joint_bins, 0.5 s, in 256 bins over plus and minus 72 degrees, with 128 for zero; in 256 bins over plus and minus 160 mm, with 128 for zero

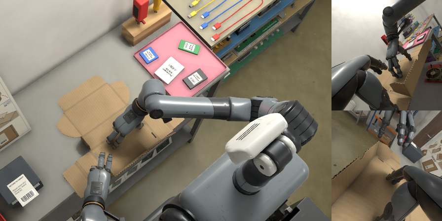R joints 15 27 -45 103 53 -63 -41, 438 -3 17, 2 2 -100, 8 100 2, 96, tips 18 -8 122, 29 106 123, 6 107 124, -13 40 67. L joints -27 61 -35 126 10 -1 17, 363 155 78, 33 -33 -88, -63 62 -47, 96, tips 17 13 122, 29 -106 123, 6 -107 125, -13 -40 67. Torso joints 797. Camera 49 386 1544, 22 -33 -92, -66 -74 11

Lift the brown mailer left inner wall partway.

128 128 128 128 128 128 128 255 128 128 129 128 128 128 128 128 128 128 128 128 132 117 120 89 131 193 118 255 128 128 128 128 128 128 128 128 128 128 128 128 128
